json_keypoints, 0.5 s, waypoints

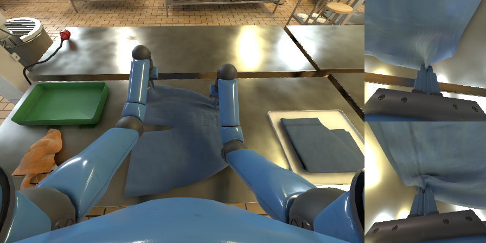R 627 -181 26, 17 0 -99, 1 100 0, 5. L 727 171 59, 25 0 -97, 1 100 0, 4. Base. Head 0 57. Camera 101 0 643, 54 0 -84, 0 -100 0
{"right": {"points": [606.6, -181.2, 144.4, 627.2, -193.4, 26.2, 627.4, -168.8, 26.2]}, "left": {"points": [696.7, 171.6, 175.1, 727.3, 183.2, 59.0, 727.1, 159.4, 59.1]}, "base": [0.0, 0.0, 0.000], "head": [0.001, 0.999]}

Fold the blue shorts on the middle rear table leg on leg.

{"right": {"points": [607.6, -181.1, 174.6, 627.2, -191.1, 56.2, 627.4, -171.1, 56.2]}, "left": {"points": [698.1, 171.5, 205.5, 727.3, 181.3, 89.0, 727.2, 161.3, 89.1]}, "base": [0.3, 0.2, 0.000], "head": [0.000, 0.999]}
